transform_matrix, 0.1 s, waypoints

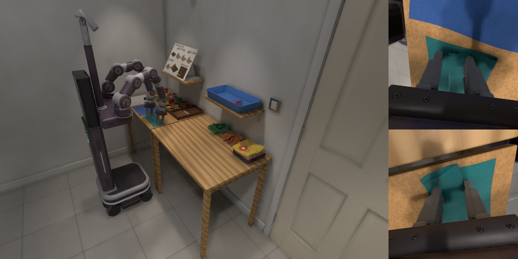R 398 -67 20, -20 3 -98, -98 1 20, 37. L 374 124 20, -21 -3 -98, 98 -1 -21, 37. Base. Camera -309 -1673 951, 48 72 -50, 83 -55 2
right matrix: -0.012 -0.980 -0.200 0.398 -1.000 0.006 0.029 -0.067 -0.027 0.200 -0.979 0.020; gripper: 0.037
left matrix: 0.004 0.978 -0.209 0.374 0.999 -0.011 -0.033 0.124 -0.035 -0.209 -0.977 0.020; gripper: 0.037
base: 0.000 0.000 0.000

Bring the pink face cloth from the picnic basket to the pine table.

right matrix: -0.013 -0.979 -0.205 0.392 -0.999 0.004 0.042 -0.068 -0.040 0.206 -0.978 0.018
left matrix: 0.004 0.977 -0.214 0.370 0.999 -0.011 -0.034 0.124 -0.036 -0.213 -0.976 0.018
